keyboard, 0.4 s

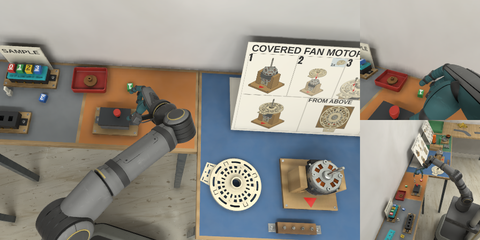R -102 811 367, -66 75 3, 4 0 100, 47, tips 13 -1 104, 13 79 106, 6 36 62. Base. Camera 959, 4 93 37, 100 -4 0

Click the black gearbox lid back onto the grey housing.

esc
